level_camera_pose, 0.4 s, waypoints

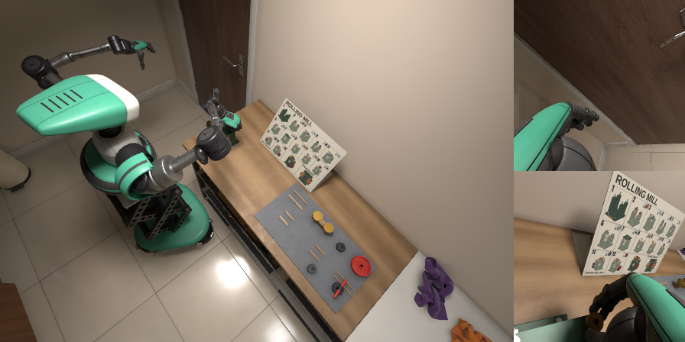R -52 1032 789, -5 100 4, 100 5 -2, 18, tips 15 29 125, 24 62 126, 7 61 125, -10 43 56, -22 41 51. L -526 929 1151, 7 98 20, -34 21 -92, 96, tips 15 12 123, 21 -106 124, 4 -106 125, -13 -107 122, -28 -104 102. Base. Camera 1187, 7 88 46, 100 -7 0
R487758447495600504600505498018t500500500i500500500m500500500r500500500l500500500 L369732538507598520466521408096t500500500i500500500m500500500r500500500l500500500 B500500500

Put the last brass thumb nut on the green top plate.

R487758447498600505586505450003t502515496i498492498m499493497l501500500
